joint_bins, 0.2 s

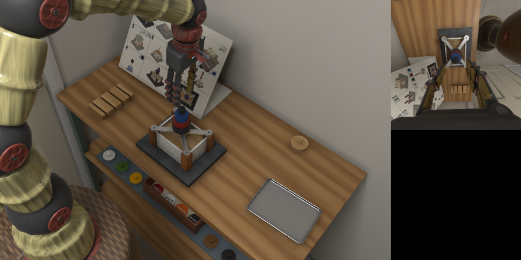R joints -6 -4 30 100 5 53 -89, 512 67 278, 0 7 -100, -100 -2 -1, 56. Torso joints 289. Base. Camera -51 -472 1081, 47 41 -78, 68 -73 3

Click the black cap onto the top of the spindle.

128 127 124 126 128 135 129 153 128 128 128 128
